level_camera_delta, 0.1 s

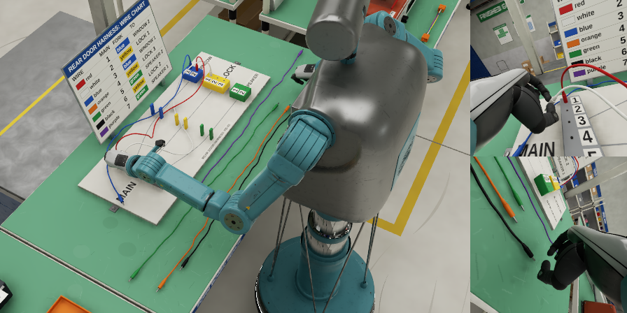R 244 1410 1516, 13 93 34, -89 -4 45, 5, tips 18 32 106, 18 62 108, 7 43 74. L -366 1371 1126, -16 86 49, 95 27 -17, 0, tips 17 -34 106, 20 -54 108, 6 -45 62. Base. Camera 1443, -1 77 64, 100 1 0

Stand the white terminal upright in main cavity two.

R500500500500500500501t500500500i499500499m500500500 L499499507518494495499t501494497i501506496m500500500 B500500500
